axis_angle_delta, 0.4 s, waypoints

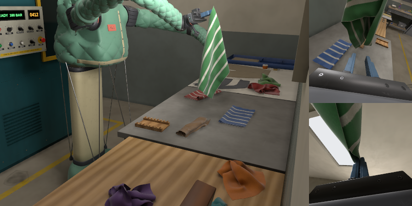R 800 -11 1357, 93 -16 34, 18 98 -4, 2. L 769 131 1036, 28 -84 -46, -95 -31 0, 29. Base. Camera 1350 -1549 1393, -47 82 -32, 86 51 2

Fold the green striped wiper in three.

right position: 0.0 0.0 0.0; rotation: -0.66 -0.09 0.75 0.1; gripper: 0.0
base: 0.0 0.0 0.0
